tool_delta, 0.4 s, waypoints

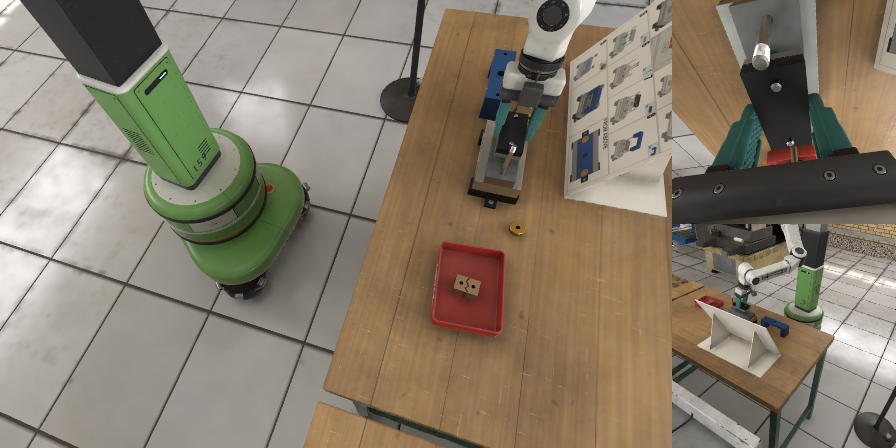R 297 615 535, -6 98 -20, 95 0 -32, 48. Base. Camera 1561, -7 87 48, 100 8 0

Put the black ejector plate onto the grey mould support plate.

R500500501500500500522 B500500500
